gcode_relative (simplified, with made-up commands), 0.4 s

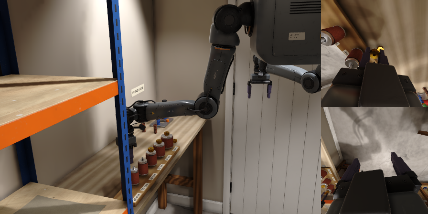R 535 8 256, 0 0 -100, 0 -100 0, 94. L 76 663 82, 1 0 -100, 81 59 0, 27. Base. Camera -1108 374 668, 96 11 -27, 10 -99 -4

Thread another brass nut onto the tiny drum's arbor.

T2 G91 G1 X-39.4 Y-5.0 Z14.0 A0.4 B0.1 C46.3 S14.8
